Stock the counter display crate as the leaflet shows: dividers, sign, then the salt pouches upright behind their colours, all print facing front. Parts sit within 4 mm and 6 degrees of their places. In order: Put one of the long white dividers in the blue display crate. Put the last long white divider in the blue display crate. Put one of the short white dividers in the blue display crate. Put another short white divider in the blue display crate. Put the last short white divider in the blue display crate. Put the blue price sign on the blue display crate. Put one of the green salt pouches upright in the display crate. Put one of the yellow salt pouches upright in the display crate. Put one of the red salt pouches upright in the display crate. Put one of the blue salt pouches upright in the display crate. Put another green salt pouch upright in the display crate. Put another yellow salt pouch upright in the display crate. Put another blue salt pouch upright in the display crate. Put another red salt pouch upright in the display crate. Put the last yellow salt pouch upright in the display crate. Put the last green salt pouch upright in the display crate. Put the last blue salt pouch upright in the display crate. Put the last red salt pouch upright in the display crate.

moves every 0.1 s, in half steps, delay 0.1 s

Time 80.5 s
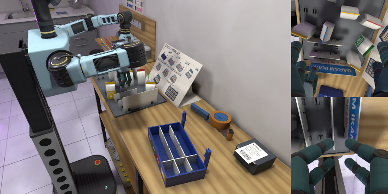C535 R472653496507599486544485412015t519484631i519516631m481516631r481484631e491580433 L473625540500600500583500556112t519566631i519434631m481434631r481566631e410587579

hold
hold
hold
hold
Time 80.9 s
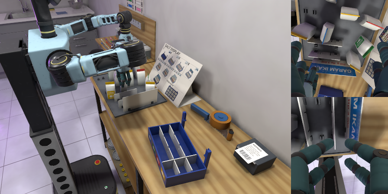C535 R472653496507599486544484412015t519484631i519516631m481516631r481484631e491580433 L473625540500600500583500556112t519566631i519434631m481434631r481566631e410587580

hold
R498520500
R498546498
R500588498
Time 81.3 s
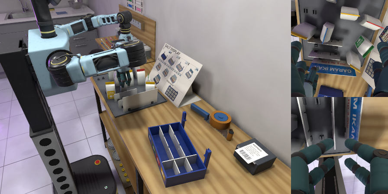C535 R472653496507599486544484412015t519484631i519516631m481516631r481484631e491581433 L473625540500600500583500556112t519566631i519434631m481434631r481566631e410587579

R500614498
R500612498500500500500
R498586498
R498548498
